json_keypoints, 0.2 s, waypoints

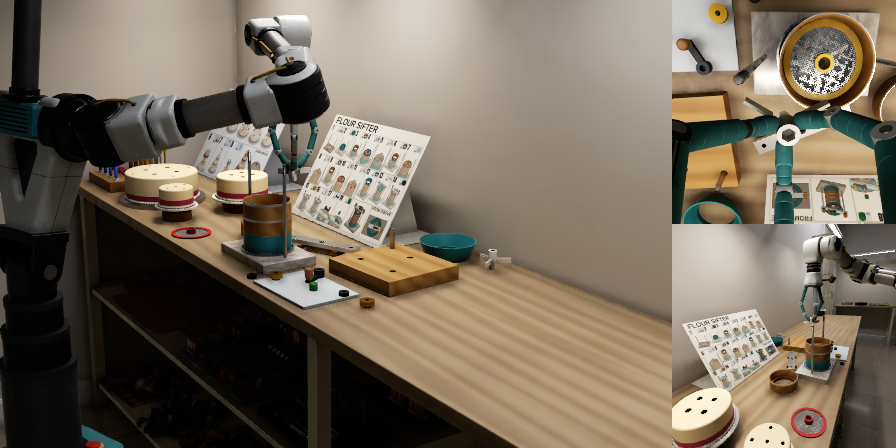R 515 -288 232, 1 0 -100, 74 67 0, 13, tips 0 -10 197, 13 8 199, -11 6 198. Base. Camera -1084 -1694 674, 75 60 -26, 63 -78 0
{"arm": {"points": [514.5, -287.4, 352.2, 503.0, -298.8, 232.2, 527.3, -276.9, 232.2], "thumb": [0.0, -10.4, 197.4], "index": [13.0, 7.5, 199.3], "middle": [-11.1, 6.5, 198.4]}, "base": [0.0, 0.0, 0.000]}

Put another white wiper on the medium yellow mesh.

{"arm": {"points": [492.0, -236.8, 342.0, 477.2, -250.8, 221.9, 508.0, -223.4, 222.0], "thumb": [0.0, 8.7, 189.7], "index": [-19.1, -10.7, 183.3], "middle": [20.5, -5.0, 184.4]}}
